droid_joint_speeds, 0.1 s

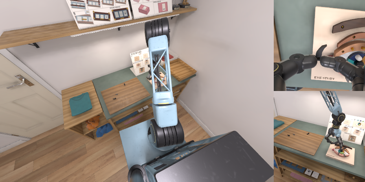R joints 13 48 -17 99 22 36 40, 683 -285 76, -1 1 -100, 15 -99 -1, 5, tips 0 -16 158, 30 105 172, 0 11 160, -30 94 177. Torso joints 522. Camera 9 177 904, 55 -21 -81, -36 -93 0

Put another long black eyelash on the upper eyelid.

[0.31, 0.22, 0.02, -0.52, -0.04, 0.29, -0.21, 1.00, 0.000, 0.000, 0.000, 0.000, 0.000, 0.000, 0.000, 0.000, 0.000, 0.000, 0.000, 0.000, 0.000]
